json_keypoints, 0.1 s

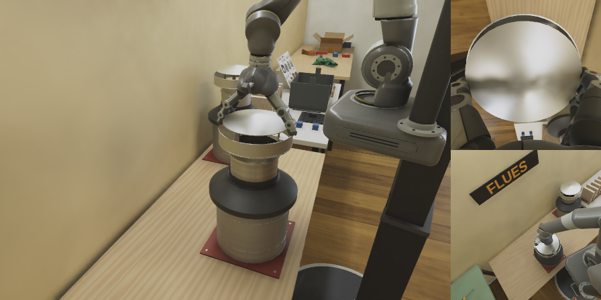R 344 209 455, 3 -1 -100, 99 10 3, 152, tips 0 -113 161, 30 103 170, 0 107 166, -30 104 170. Camera -60 932 809, 51 -72 -47, -82 -58 0
{"arm": {"points": [339.9, 209.9, 574.7, 258.0, 200.7, 452.1, 429.4, 217.6, 457.4], "thumb": [0.0, -113.1, 161.4], "index": [30.3, 103.4, 169.9], "middle": [0.0, 107.0, 166.0], "ring": [-30.3, 103.6, 169.7]}}

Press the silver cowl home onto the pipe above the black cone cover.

{"arm": {"points": [338.7, 209.5, 580.2, 257.1, 200.2, 457.4, 428.5, 217.2, 463.1], "thumb": [0.0, -114.7, 160.9], "index": [30.3, 104.0, 169.9], "middle": [0.0, 107.5, 165.5], "ring": [-30.3, 104.1, 169.7]}}
